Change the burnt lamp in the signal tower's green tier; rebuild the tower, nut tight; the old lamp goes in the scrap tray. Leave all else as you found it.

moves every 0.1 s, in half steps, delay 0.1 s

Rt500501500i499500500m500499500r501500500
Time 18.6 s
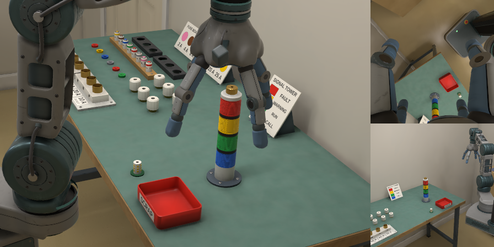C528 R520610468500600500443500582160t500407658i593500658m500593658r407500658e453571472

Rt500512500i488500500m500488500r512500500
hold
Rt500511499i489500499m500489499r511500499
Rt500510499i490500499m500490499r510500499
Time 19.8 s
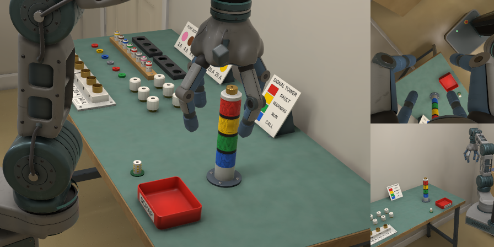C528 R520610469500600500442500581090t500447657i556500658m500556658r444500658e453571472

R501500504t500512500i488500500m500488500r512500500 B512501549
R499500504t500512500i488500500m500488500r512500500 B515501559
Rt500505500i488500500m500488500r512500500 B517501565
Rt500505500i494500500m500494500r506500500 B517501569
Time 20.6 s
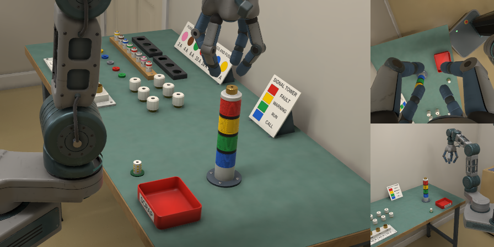C528 R524610525500600500416500555047t500467657i533500657m500533657r467500657e460571502

B509500536
B505500521
R501500498
R501500496
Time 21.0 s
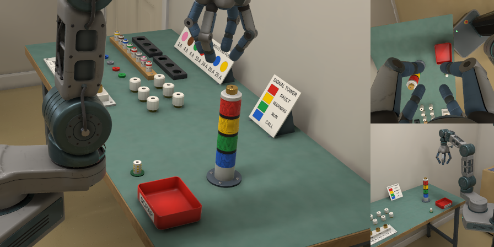C528 R522611539500600500412500547050t500466657i534500658m500534658r466500658e460571512

hold
hold
R501500502
hold
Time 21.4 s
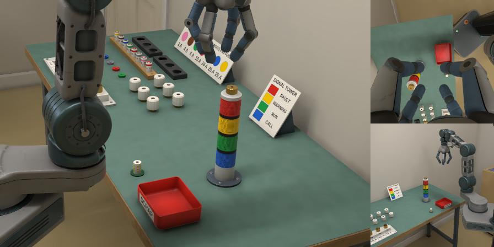C528 R522610538500600500412500547050t500466657i534500658m500534658r466500658e460571511

hold
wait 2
R501500502500504500500
R501502504500510500500
R504504505500516500500
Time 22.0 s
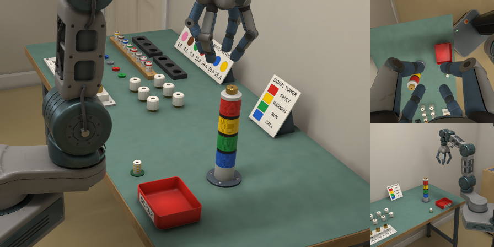C528 R522611538500600500413500550050t500466657i534500658m500534658r466500658e460571512

R504504507500520500500
R505504509500526500500e506500500
R506506513500532500500e508500500
R506508513500536500500e509502504
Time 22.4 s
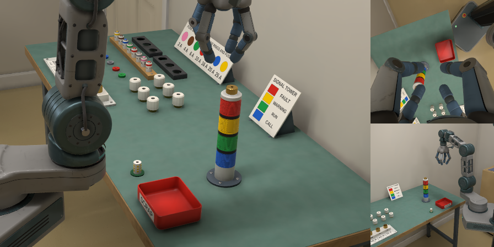C528 R523612540500600500422500563050t500466657i534500658m500534658r466500658e461571512

R506508515500542500500e508502506
R507508519500548500500e509502508
R508510521500552500500e510502507
R508512521500556500500e510502507
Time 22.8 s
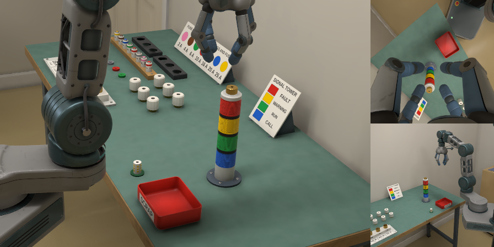C528 R525613544500600500447500585050t500466657i534500658m500534658r466500658e463571514

R509514522500560500500e511502509
R509514524500564500500e512502511
R510514526500568500500e512504511
R510516526500572500500e512504511
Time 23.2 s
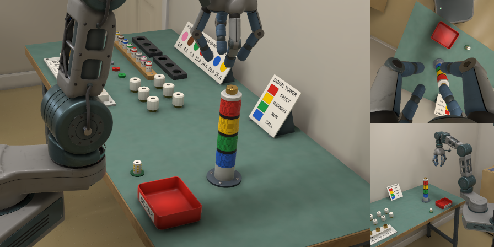C528 R527616548500600500490500599050t500466657i534500658m500534658r466500658e465572516

R508516529502574499500e510504512
R508516529502576499500e510504514
R507516531500578500500e512504513
R507518531500578500500e513504515
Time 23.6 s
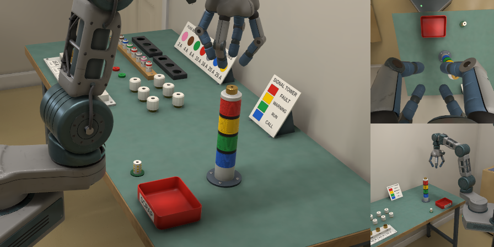C528 R528620555500600500544500590050t500466657i534500658m500534658r466500658e468573519

R506520529500578500500e510504514
R505520532500580500500e511506516
R505518532500580500500e511506516
R505518532500580500500e511506516
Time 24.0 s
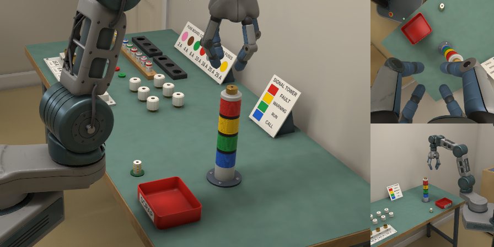C528 R530624561500600500586500551050t500466657i534500658m500534658r466500658e471574522

R504518530500578500500e508506514
R503520530500576500500e508506514
R501520531499574498500e506506515
R502518529499572498500e506506515
